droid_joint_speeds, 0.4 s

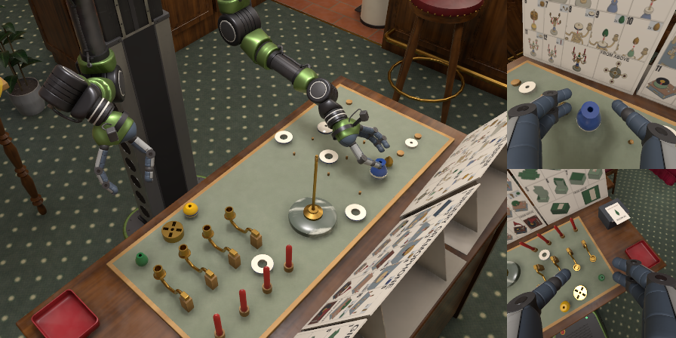R joints 41 -5 136 50 -104 85, 446 -396 306, 53 -23 -82, -40 -92 0, 60, tips 0 -39 145, 12 38 147, -12 38 147. L joints -1 6 77 47 -25 59, 695 221 98, 78 34 -53, 40 -92 0, 58, tips 0 38 145, 12 -36 147, -12 -36 147. Torso joints 786. Base. Camera 1182 -725 1112, -50 48 -72, 72 70 -4

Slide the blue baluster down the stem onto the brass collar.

[0.00, 0.00, 0.00, 0.00, 0.00, 0.00, 0.53, 0.000, 0.000, 0.000, 0.000, 0.000, 0.000, 0.000, 0.000, 0.000, -0.01, 0.01, -0.05, 0.07, 0.03, -0.07, 0.54, 0.000, 0.000, 0.000, 0.000, 0.000, 0.000, 0.000, 0.000, 0.000, 0.000, 0.000, 0.000, 0.000]
